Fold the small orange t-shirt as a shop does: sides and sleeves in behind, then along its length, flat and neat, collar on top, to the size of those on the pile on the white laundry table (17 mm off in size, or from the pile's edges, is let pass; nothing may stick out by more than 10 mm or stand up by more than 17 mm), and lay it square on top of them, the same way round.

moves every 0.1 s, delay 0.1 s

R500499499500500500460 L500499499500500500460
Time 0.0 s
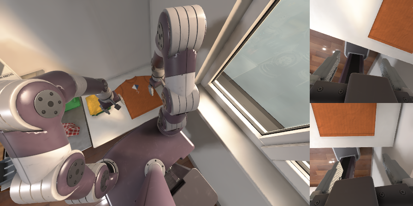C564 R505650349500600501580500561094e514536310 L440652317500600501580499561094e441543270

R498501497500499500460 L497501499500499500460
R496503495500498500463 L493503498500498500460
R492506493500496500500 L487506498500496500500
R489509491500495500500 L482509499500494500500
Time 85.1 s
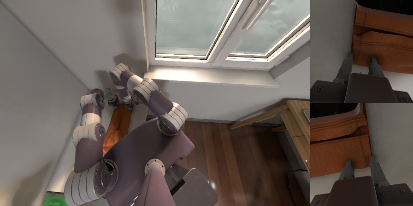C564 R444723350500600500513500599038e459599337 L413723354500600501487501401038e424616307

R501502499499500500490 L500502499500499500490
R501502499499500500490 L501502498499499500490
R501502499500500499490 L501502498499500500490
R501502499500500499491 L500502498500500500491
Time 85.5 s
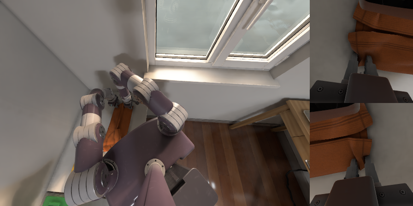C564 R444723350499600500513500599012e460599337 L413723354500600500487500401018e424616307

R500502499500500500494 L500503498500500500491
R501502499500500500494 L500503498500500500494
R501502499
L500502498
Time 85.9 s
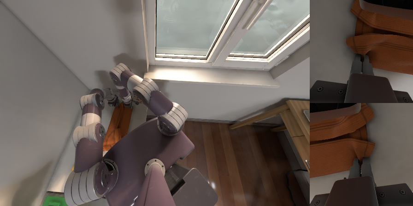C564 R444723350500600500513500599007e460599337 L413723355500600501487501401006e424616307

hold
hold
L501503498500500500490
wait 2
L500502498
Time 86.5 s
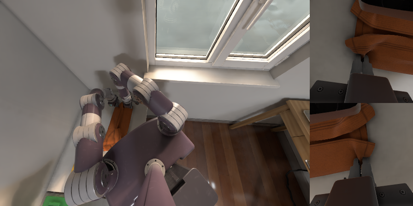C564 R444723350500600500513500599007e460599337 L413723354500600501487501401005e424616307

hold
hold
L500503498
hold
R501503499
hold
R501502499
hold
L501502498
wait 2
R501499499 L500499498499500501500
R501495498499500499500 L500495497
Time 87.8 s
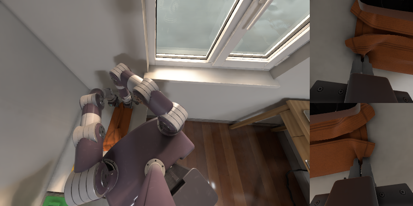C564 R444723350500600500513500599007e460599337 L413722354500600501487501401005e424615307

R501490498 L500489497499500500500
R500484497 L501484496
R500481495 L501481495
R500480494 L500479495
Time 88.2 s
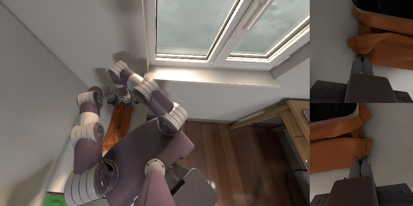C564 R444718349500600500513500599007e460595335 L413718353500600500487500401005e424611306

R500480493 L499480493
R500480493 L499480492
R499481491 L499481491
R499482490 L499481490
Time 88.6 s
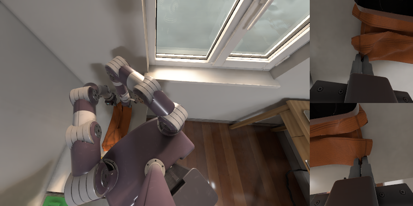C564 R444709346500600500513500599007e461586333 L413709350500600500487500401005e424600306

R499483489 L499482488
R499483488 L499483488
R499483487 L499484487
R499485487 L499485486
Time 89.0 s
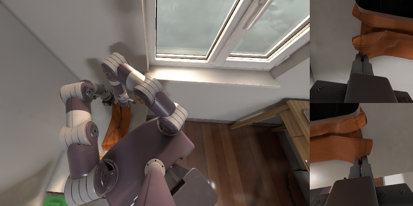C564 R443702341500600500513500599007e461579329 L412701346500600500487500401005e423591304

R499486487 L499485487
R499488487 L499487487
R500491489 L499491489
R500494492 L500494493
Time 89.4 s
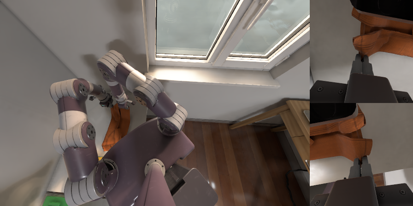C564 R443696336500600500513500599007e461573324 L411696340500600500487500401005e422583301

R500497496 L500497496
hold
hold
hold
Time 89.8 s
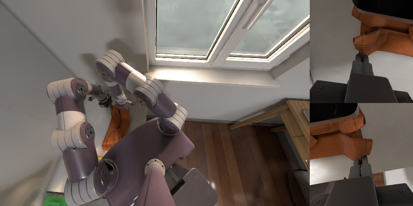C564 R442695335500600499513500599007e461572323 L411695339500600499487499401005e422581300

hold
hold
B497503500
B489511500
B479521500
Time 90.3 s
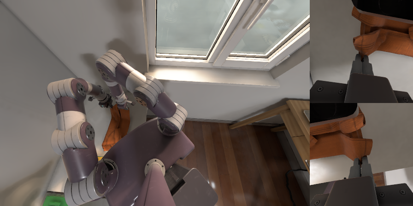C564 R442695334500600499513501599007e461572322 L411695338500600499487499401005e422581300

B469530500
B463536500
L500498496 B459540500
B458541500
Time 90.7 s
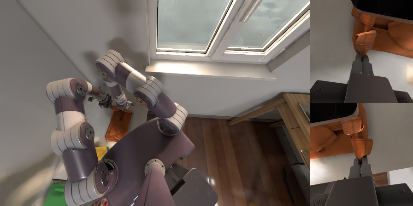C564 R442695334500600500513500599007e462571325 L411695338500600500487500401005e423580303

B461538499
B466533499
B475525500
B484516500
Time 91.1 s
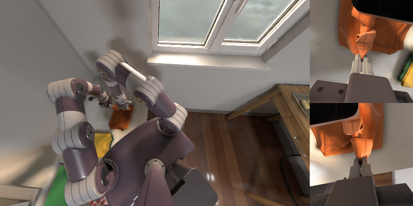C564 R442695336501600500513500599007e462572326 L411695340500600500487500401005e423581304

hold
hold
hold
hold
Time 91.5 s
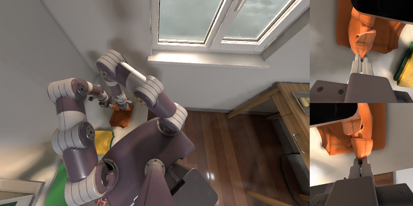C564 R442695335500600499513501599007e461572323 L411695339500600499487499401005e422581300

hold
hold
hold
hold
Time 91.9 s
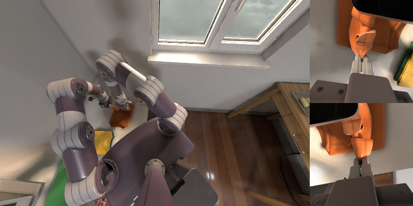C564 R443695335500600500513500599007e462572323 L411695339500600500487500401005e422581301

hold
hold
hold
hold
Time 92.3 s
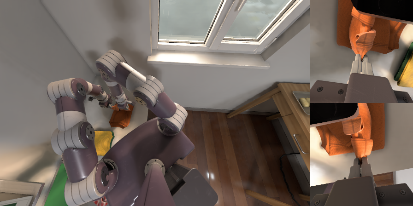C564 R442695335500600499513501599007e461572323 L411695339500600499487499401005e422581300

hold
R501500498502500500500 L501500498502500501500
R501501498504500500500 L500501497504500501500
R500503497505500500500 L500503497505500501500
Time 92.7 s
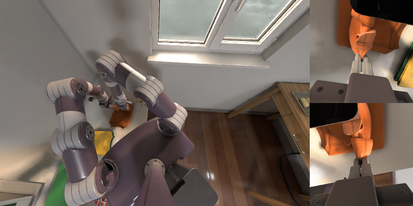C564 R443695335501600501513499599007e461572322 L411695339499600501487501401005e422580300

R500504495507500499500 L500504496506500502500
R499506494509500499500 L500505495509500503500
R499507493510500499500 L500506494510500503500
R500507493511500499500 L500507494511500503500
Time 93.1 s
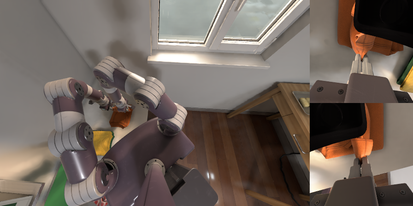C564 R442698333502599512512487598007e460574317 L411698337496599512487512401005e422579299

R500507495511500499500 L500508494511500504500
R501507495511500499500 L500507494511500504500
R501508495512500499500 L500507495511500504500
R500508495512500499500 L500508495510500504500
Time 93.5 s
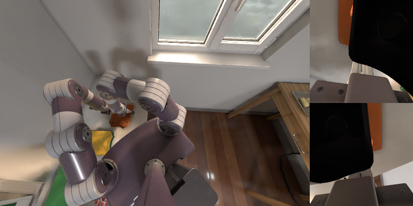C564 R442701331504596529512471595007e461580307 L410701335491596528486527405005e421580299

R500507495511500499500 L500508495510500504500
R500508495511500499500 L500508495511500504500
R500508496511500499500 L500508495511500503500
R500508496511500498500 L500508495512501501500
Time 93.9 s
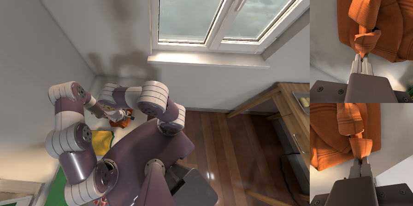C564 R441705329505589545511455588006e461587299 L410705333486589543484540410005e421584299

R500509496511500498500 L500509496512502498500
R500509496511500499500 L500509497513502495500
R500508497511500499500 L500508498513502494500
R501508498511500499500 L501508497513503492500
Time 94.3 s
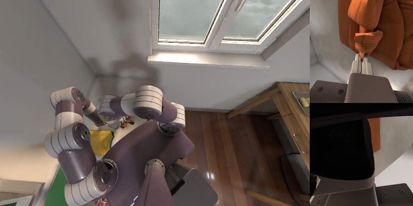C564 R441709327508580559510440580006e458596292 L410709331491581558485557419005e415592299

R501508498510500499500 L501508497512504491500
R501508498509499499500 L501507498510504491500
R501506499508499499500 L501506499508503492500
R501504500506500500500 L500504499506502494500
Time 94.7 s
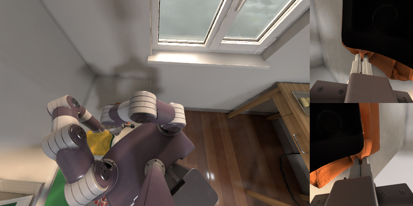C564 R441713327509571570509429570006e456605286 L410713331504571571489571430005e405603295

R500503500504500500500 L500503500504502496500
L501501500e497504493
R501500500501500500490 Le501500495
R502499499 L502499499500500500500
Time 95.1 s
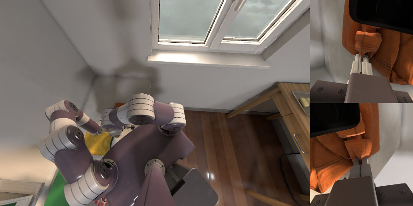C564 R441714327509567574508426566006e456609284 L410714331509567574491574434005e401607292

hold
L501499500
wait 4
R502499500
R502499501
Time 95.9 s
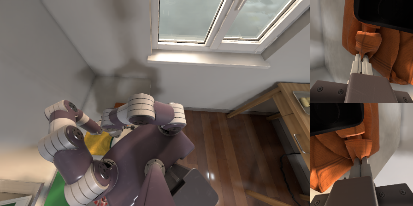C564 R441714327510567574508425566006e456609284 L410713331509567574491574434005e401606291

L502499501
R501500500
L501499500
hold
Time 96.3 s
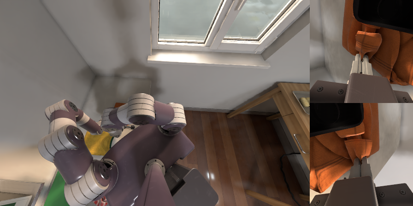C564 R441714327510567574508425566006e456609284 L410713331509567574491574434005e401606291

hold
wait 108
R501498500500500500521 L501498500500500500522
R501497500 L501497500
R502497500 L501497500
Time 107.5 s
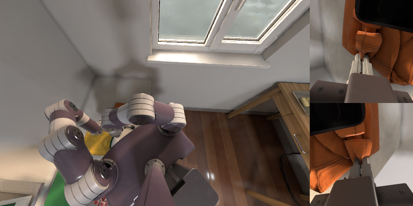C564 R441714327510567574508426566007e456609284 L410713331509567574492574434006e401606291

R502497499 L501496499
R500494495 L501493495
R500490490 L500490490
R499488487 L500488487
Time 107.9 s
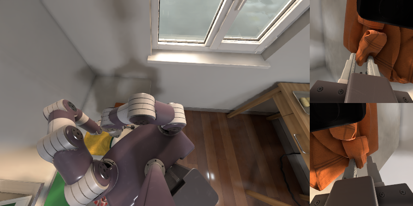C564 R441712326510567574508426566027e456607283 L410712330509567574492574434027e401604291

R499488487499500500500 L500488487499500501500
R500489491495500501500 L498490491496498505500
R502492496491500501500 L497492496492496510500
R503493498489501501500 L498493499489496511500
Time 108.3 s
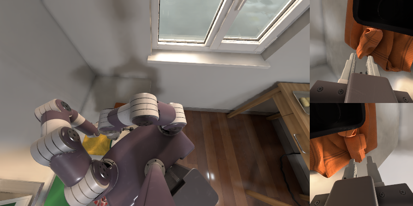C564 R440707321509569572509428569027e457602281 L409707325506569572490572432027e400599289

R503493498489501502500 L498493498488496510500
R502493497489500502500 L498493497487496509500
R501493496489500501500 L498492496487497509500
R501492496489500501500 L498492496487497507500
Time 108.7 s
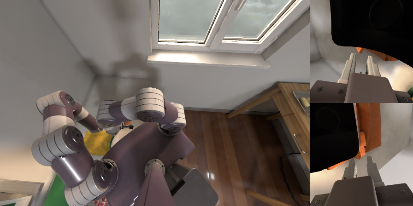C564 R441704320507580559510440580027e459592285 L407704324491580559485557420027e410589293

R501492497489500501500e500481512 L498492497487497505500e511489502
R502493497489500501500 L500492497488498501500
R502493497489501501500 L501492496488499498500
R502492496489501501500 L501492496489500497500
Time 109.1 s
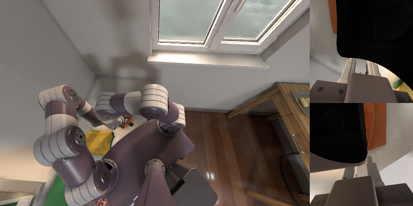C564 R441703319505589545511455589027e460586290 L406703323483589543484541410027e416582294

R501491496489500502500 L501491497490500496500
R502492496490500502500 L501491497490500496500
R501492496490500501500 L500491497490500496500
R501492496489500501500 L500492496490500496500
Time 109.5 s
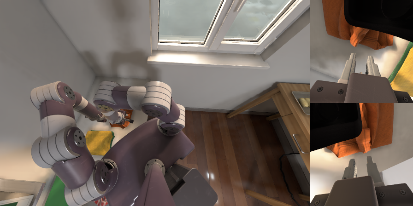C564 R441699317503595530512470595027e462579296 L406699321488595528486527405027e417576293

R502492496488500501500 L500492496490500496500
R502492496489500501500 L501491497490500496500
R502492496489500501500 L501491497490500496500
R501492496490500501500 L501492497490500496500
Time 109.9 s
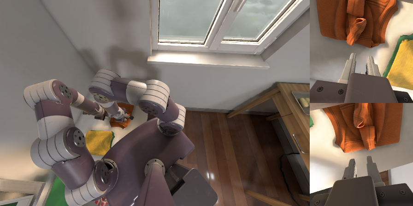C564 R441696316502599513512487598027e460572302 L406696320494599513487512402027e417573292

R501493497491500501500 L501493496491500496500
R501494498493500501500 L500494497494500497500
hold
L501498499499500500500
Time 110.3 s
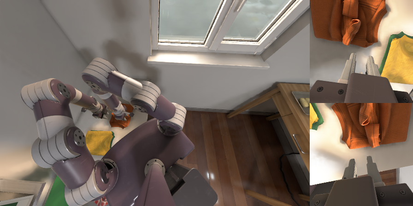C564 R442693314500600500513500599027e456568309 L406693318500600501488501401027e417572292

L502499499
hold
hold
hold
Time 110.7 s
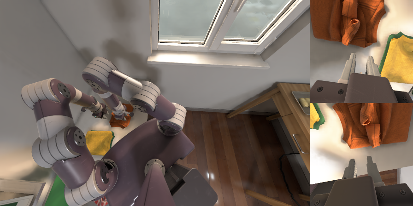C564 R442693314500600499513501599027e456568309 L406693318500600500488500401027e417572292

R500499499
L500500499
hold
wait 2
R500500503501500502474 L503499503500500499474
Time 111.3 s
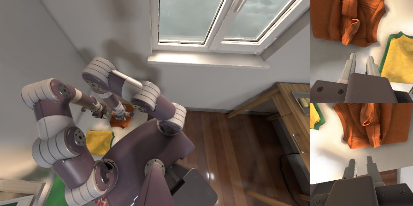C564 R441693314500600499513501599027e456568309 L406693318500600500488500401027e417572292

R500501507501500503500 L506500508500500497500
R500502512501500503500 L507502513500500497500
R500503517501500504500 L507503517500500497500
R501505520501500504500e511507514 L507504519500500496500e501506505
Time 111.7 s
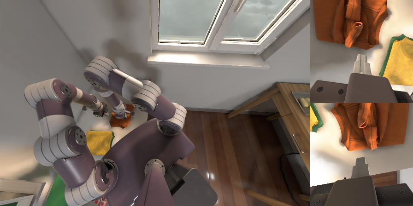C564 R441694318497600501512500599000e457568312 L408694322503600499487500401000e417574294

R501506521500500504500 L507506521500500496500
R502507521500500503500 L508508521500500497500
R502508521501500503500 L508507521500500497500
R501510521 L507509520
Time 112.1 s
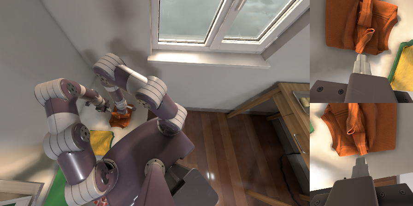C564 R441695327491600501513500599000e462570317 L411695331508600499487500401000e418578297

R501510520500500501500 L506510520
R501512520 L506512520
R501513519 L507513519
R501514517 L505514517
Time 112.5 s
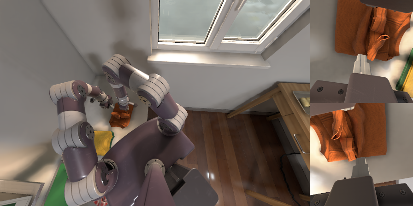C564 R441699335489599501513500599000e465577324 L414699339510599498487500401000e420587302

R502516514 L503517514
R502519511 L502520511
R502520508 L501519508
R501512504 L500512504
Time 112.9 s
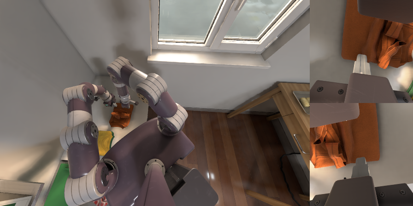C564 R442708343490599501513500599000e465584329 L416708347510599498487499401000e421597304

hold
R501499499
hold
hold
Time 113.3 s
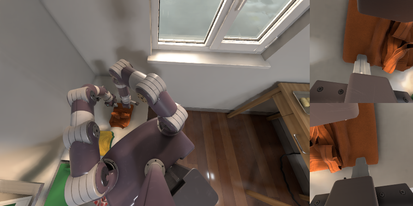C564 R442711344490599501513500599000e465588330 L416711348510599499487500401000e422601305

hold
R500500498
hold
L500498499
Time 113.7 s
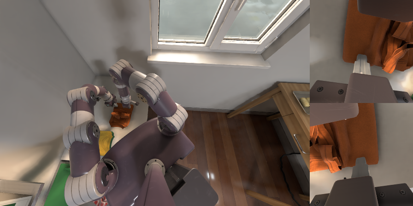C564 R442711344490599501513500599000e465588330 L415711348510599499487500401000e421601305

R500499499
hold
hold
R501503499 L500505499
R501508498 L500510498
